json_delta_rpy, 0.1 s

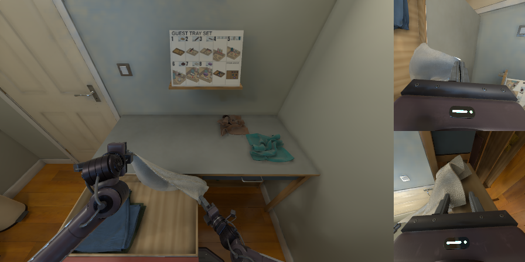R 398 -29 745, 80 52 -31, -26 -17 -95, 46. L 471 295 1076, 74 24 -63, 65 0 76, 3. Base. Head 0 43. Camera 136 1 1515, 73 0 -68, 0 -100 0

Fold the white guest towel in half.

{"right": {"grip": 0.05}, "left": {"grip": 0.00}}
